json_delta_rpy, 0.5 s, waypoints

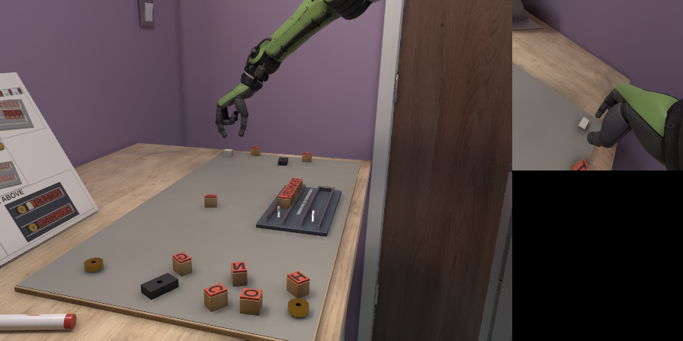R 79 -795 76, 5 13 -99, 51 -86 -9, 19, tips 15 23 125, 15 71 126, 7 43 74, -10 40 66. Base. Camera 903 48 320, -71 -65 -29, -67 74 0

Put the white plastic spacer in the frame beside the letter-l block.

{"arm": {"position": {"x": 17.8, "y": 0.6, "z": -29.1}, "rotation": {"roll": -5.5, "pitch": 0.7, "yaw": -3.0}, "thumb": {"thumb_x": 0.2, "thumb_y": -0.2, "thumb_z": 0.0}, "index": {"index_x": -0.2, "index_y": -0.3, "index_z": 0.0}, "middle": {"middle_x": 0.0, "middle_y": 0.3, "middle_z": -0.4}, "ring": {"ring_x": 0.0, "ring_y": 0.1, "ring_z": -0.2}}}
